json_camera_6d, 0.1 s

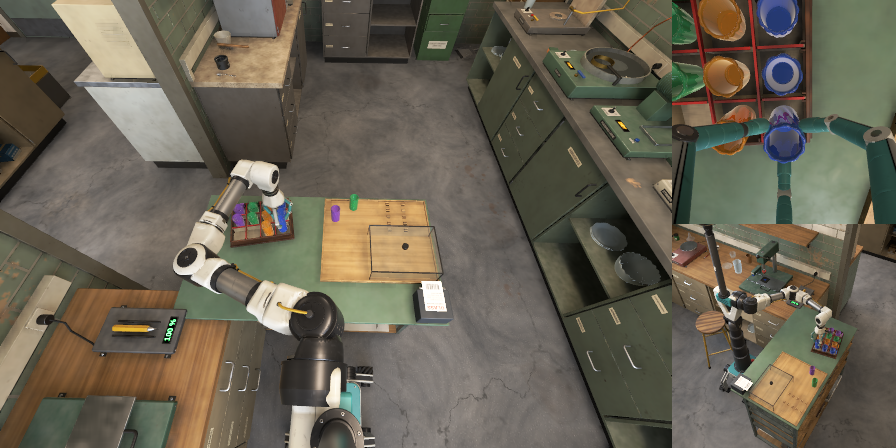R -240 -15 1160, 0 53 85, 92 34 -21, 36, tips 0 -24 199, 21 13 199, -21 13 199. Base. Head -88 58. Camera 1079, 0 -52 -85
{"arm": {"position": [-0.240, -0.015, 1.160], "rotation": [0.399, -0.779, 0.483, 0.917, 0.341, -0.209], "gripper": 0.036, "thumb": [0.000, -0.024, 0.199], "index": [0.021, 0.013, 0.199], "middle": [-0.021, 0.013, 0.199]}, "base": [0.000, 0.000, 0.000], "head": [-1.537, 1.013]}

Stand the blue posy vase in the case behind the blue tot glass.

{"arm": {"position": [-0.240, -0.004, 1.177], "rotation": [0.399, -0.782, 0.478, 0.917, 0.341, -0.206], "gripper": 0.021, "thumb": [0.000, -0.020, 0.198], "index": [0.012, 0.010, 0.197], "middle": [-0.011, 0.008, 0.196]}, "base": [0.000, 0.000, 0.000], "head": [-1.536, 1.013]}
